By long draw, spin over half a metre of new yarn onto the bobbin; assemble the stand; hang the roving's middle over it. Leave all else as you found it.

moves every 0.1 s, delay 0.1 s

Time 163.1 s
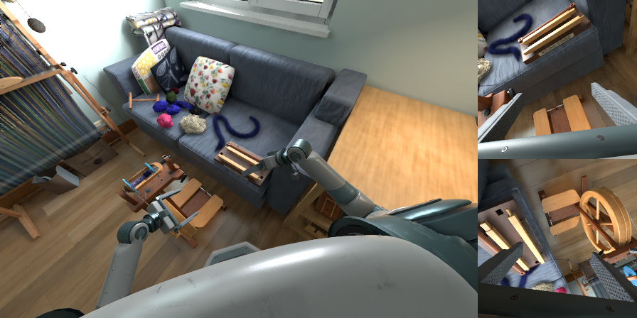C554 R525667355448583520424466444128e619635284 L445686322538567564565531430128e418649194 E484554

R513488527525455470500e496475554
R518486529523456469500e496473551
R522483531521458468500e496471549
R525481532519459467500e496470546
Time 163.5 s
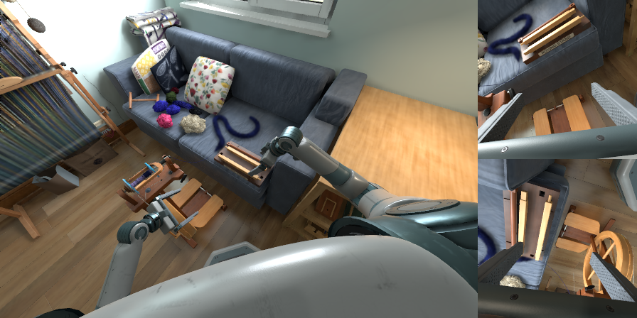C554 R529664364468592523458508410128e618628301 L445686322538567564565531430128e418649194 E484554

R528478532517461467500e497469543
R530475532514463467500e498468540
R532472532512466468500e499468536
R533470531511469468500e499468532
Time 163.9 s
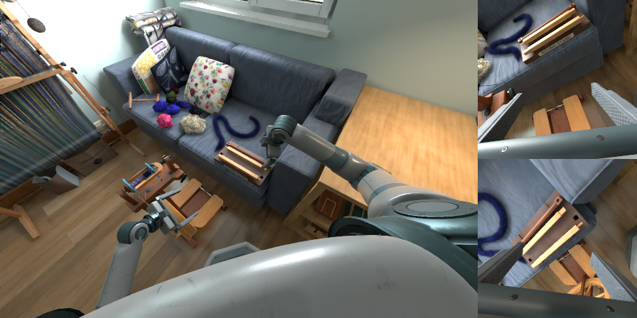C554 R538657374490594532507533406128e617618315 L445686322538567564565531430128e418649194 E484554

R532469529509471469500e500469529
R532468527507474470500e500469526
R531468525505477471500e500472523
R530468522504480473500
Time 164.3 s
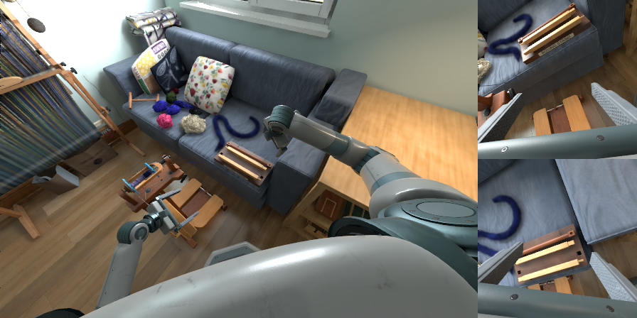C554 R548648384510591541547532418128e618608324 L445686322538567564565531430128e418649194 E484554

R528469520503482475500
R526471517502484477500
R523473515501487479500
R521476512501489482500
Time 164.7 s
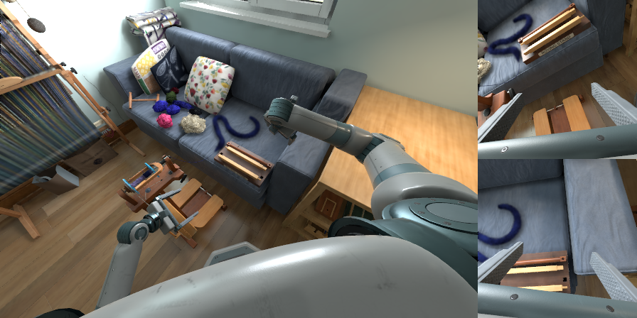C554 R557639391525584548570518431128e618599330 L445686322538567564565531430128e418649193 E484554

R518478510501491484500
R515481507500493487500
R511485505500495490500
R508489503500497493500
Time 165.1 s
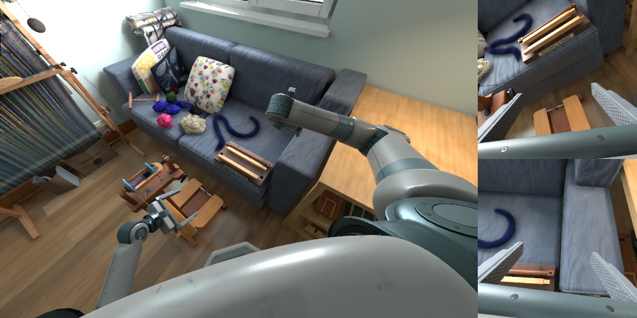C554 R563632394535579551579505438128e619594333 L445686322538567564565531430128e418649193 E484554

hold
hold
R500498500
hold
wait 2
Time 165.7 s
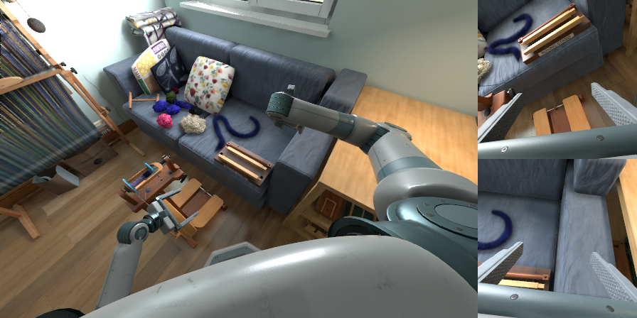C554 R564630395537577552580502440128e619592334 L445686322538567564565531430128e418649193 E484554

hold
hold
R500498498
hold
R500498498
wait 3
L501500499500501501500
L502500498501503502500
L504500498501505504500
L506501497502507506500e498501503
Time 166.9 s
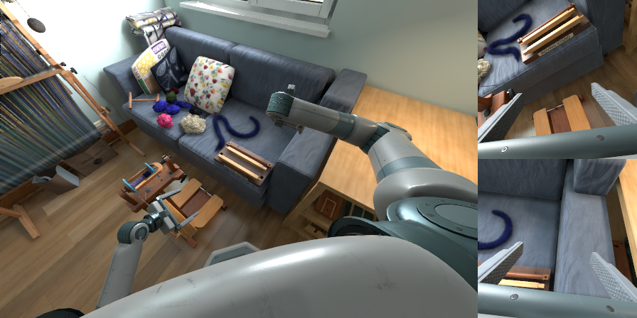C554 R564630395537577552580502440128e619592334 L445686321538567564564532430128e418649194 E484554

L509501497503510509500e500501504
L512502496504513511500e499501505
L514502495504516513500e497501506
L515503494505518515500e496501507
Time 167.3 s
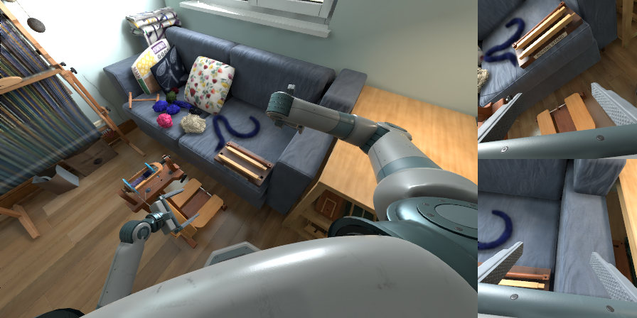C554 R564630395537577552580502440128e619592334 L448687321538568562554539425128e418649194 E484554

L517504493505520517500e495501508
L518504492506523519500e494500509
L519504491507526521500e493500510
L519504491508528522500e493500511
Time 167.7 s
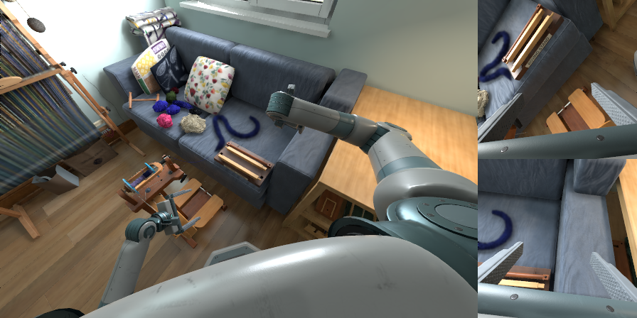C554 R564630395537577552580502440128e619592334 L453688319538572558529550419128e416649196 E484554

L520505489508531524500e493500511
L520505488508533525500e492500512
L519505486509535526500e492499512
L518504485510537527500e491499512
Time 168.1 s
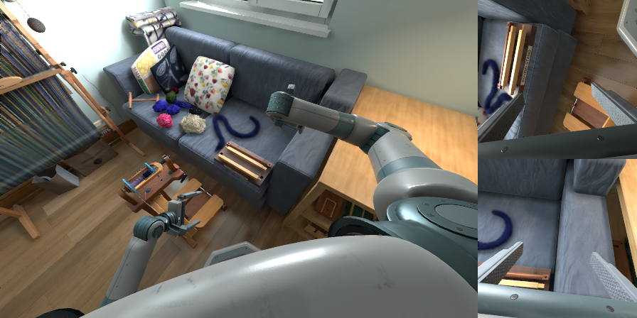C554 R564630395537577552580502440128e619592334 L460690315537578551481560422128e413649200 E484554

L517505484510538528500e491499512
L516505483510540529500e490499513
L514504483510542529500e490499514
L512504482510544529500e490499513
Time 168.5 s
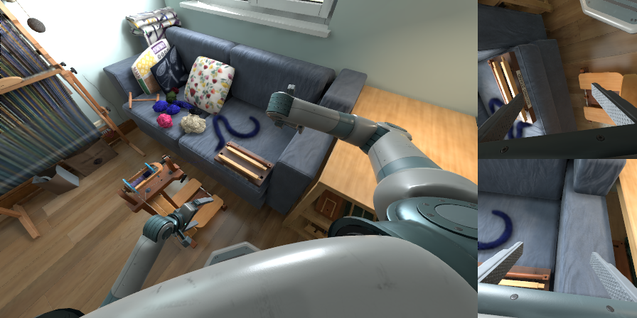C554 R564630395537577552580502440128e619592334 L465692311533583546440556443128e411649203 E484554

L510504481510545530500e490498513
L509503481510546530500e489498513
L507502481510546531500e489497514
L505501481509547531500e489497514
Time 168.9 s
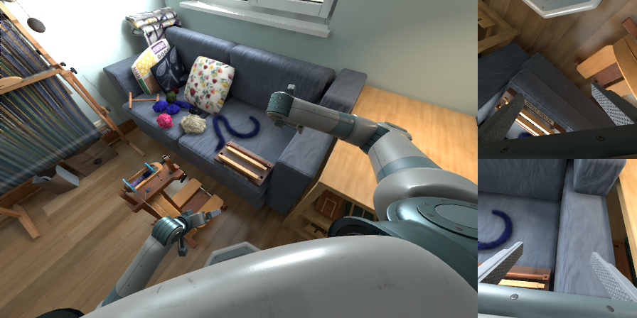C554 R564630395537577552580502440128e619592334 L469693306526587541407533487128e408648206 E484554

L502501480509547531500e489497513
L501499481508547530500e489497513
L499499481507547530500e489497512
L497497482506547530500e489496513
